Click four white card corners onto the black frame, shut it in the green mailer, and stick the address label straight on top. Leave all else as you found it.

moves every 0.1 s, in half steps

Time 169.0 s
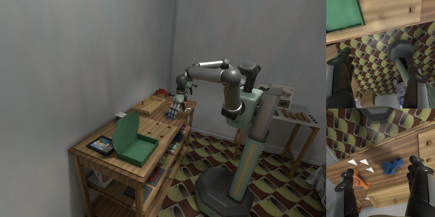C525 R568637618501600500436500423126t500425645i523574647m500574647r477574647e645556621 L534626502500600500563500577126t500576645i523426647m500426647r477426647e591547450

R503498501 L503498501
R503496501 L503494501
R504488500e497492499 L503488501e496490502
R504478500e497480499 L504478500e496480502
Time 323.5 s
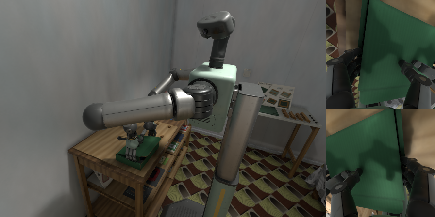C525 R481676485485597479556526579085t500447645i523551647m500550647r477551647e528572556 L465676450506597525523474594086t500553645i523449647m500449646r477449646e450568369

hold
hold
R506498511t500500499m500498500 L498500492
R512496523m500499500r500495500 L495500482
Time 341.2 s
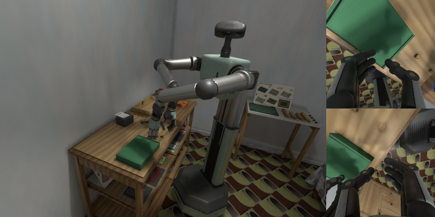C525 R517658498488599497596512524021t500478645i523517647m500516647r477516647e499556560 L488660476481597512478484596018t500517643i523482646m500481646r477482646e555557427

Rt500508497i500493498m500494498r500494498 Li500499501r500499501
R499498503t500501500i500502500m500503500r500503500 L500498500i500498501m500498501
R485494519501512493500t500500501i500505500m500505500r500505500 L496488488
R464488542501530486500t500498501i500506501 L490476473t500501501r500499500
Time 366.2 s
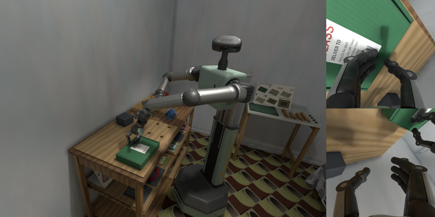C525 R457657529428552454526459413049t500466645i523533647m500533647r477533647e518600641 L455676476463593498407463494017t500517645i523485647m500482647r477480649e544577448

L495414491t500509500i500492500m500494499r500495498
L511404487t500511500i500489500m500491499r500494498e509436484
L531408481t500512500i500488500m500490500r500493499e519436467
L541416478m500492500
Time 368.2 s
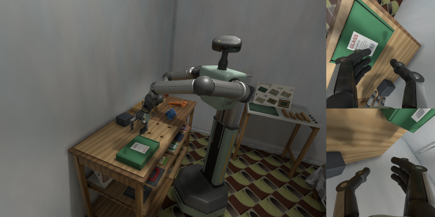C525 R457656529428552454526459413049t500466645i523533647m500533647r477533647e518600641 L466646469463593498407463494045t500532645i523469647m500470647r477470647e553555434

hold
hold
hold
hold
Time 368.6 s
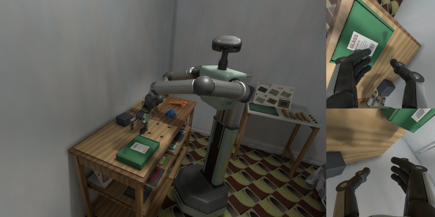C525 R457656529428552454526459413049t500466645i523533647m500533647r477533647e518600641 L466646469463593498407463494045t500532645i523469647m500470647r477470647e553555434

hold
hold
hold
hold
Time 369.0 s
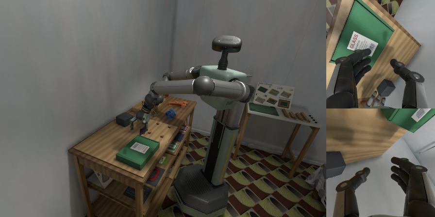C525 R457656529428552454526459413049t500466645i523533647m500533647r477533647e518600641 L466646469463593498407463494045t500532645i523469647m500470647r477470647e553555434

done
